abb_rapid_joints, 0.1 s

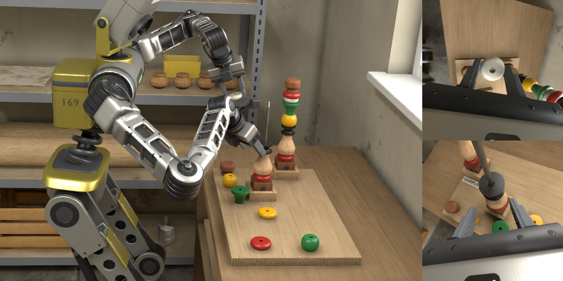R joints 57 38 -59 124 -129 75 31, 447 -39 188, 49 46 -74, 69 -73 0, 62. L joints 110 51 -92 128 -95 102 -18, 395 216 270, 34 24 -91, 94 -7 34, 44. Torso joints 367. Base. Camera 311 -1813 921, 1 93 -37, 100 1 5
T_ROB_R: MoveAbsJ [57.1,38.1,-59.2,124.2,-128.8,74.9,31.3], vmax, fine, tool0;
T_ROB_R: g_MoveTo 62.0;
T_ROB_L: MoveAbsJ [109.9,51.2,-92.2,128.1,-95.3,101.6,-17.7], vmax, fine, tool0;
T_ROB_L: g_MoveTo 44.4;
Set_torso [366.9];
Set_base [0.0,0.0,0.0];

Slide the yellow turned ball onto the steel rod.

T_ROB_R: MoveAbsJ [54.9,34.1,-63.3,127.0,-135.4,80.2,39.0], vmax, fine, tool0;
T_ROB_R: g_MoveTo 62.6;
T_ROB_L: MoveAbsJ [109.9,51.3,-92.2,128.1,-95.4,101.6,-17.7], vmax, fine, tool0;
T_ROB_L: g_MoveTo 34.5;
